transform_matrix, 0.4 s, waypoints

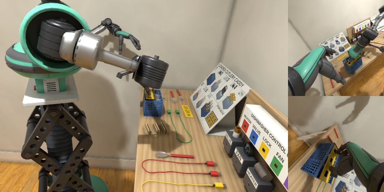R 457 71 126, 45 -24 -86, 35 93 -7, 31, tips 16 15 125, 16 76 125, 6 45 63, -10 42 56, -22 42 51. L 399 273 307, 7 -49 -87, -73 57 -38, 96, tips 15 12 123, 21 -106 124, 4 -106 125, -13 -107 122, -28 -104 102. Base. Camera 13 -857 583, 37 82 -43, 92 -38 7
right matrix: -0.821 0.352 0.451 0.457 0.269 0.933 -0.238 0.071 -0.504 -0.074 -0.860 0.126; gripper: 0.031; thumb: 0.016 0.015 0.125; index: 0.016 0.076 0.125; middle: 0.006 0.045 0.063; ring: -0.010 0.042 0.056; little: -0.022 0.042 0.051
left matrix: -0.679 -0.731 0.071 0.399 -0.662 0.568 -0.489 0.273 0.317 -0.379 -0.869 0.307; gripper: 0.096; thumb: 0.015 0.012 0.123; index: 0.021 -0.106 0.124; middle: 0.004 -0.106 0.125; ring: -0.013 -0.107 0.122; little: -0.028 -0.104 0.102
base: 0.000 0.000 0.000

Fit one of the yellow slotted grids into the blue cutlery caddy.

right matrix: -0.815 0.352 0.460 0.459 0.283 0.935 -0.213 0.076 -0.505 -0.044 -0.862 0.119; gripper: 0.016; thumb: 0.017 0.045 0.117; index: 0.019 0.047 0.117; ring: -0.011 0.043 0.056; little: -0.021 0.041 0.051
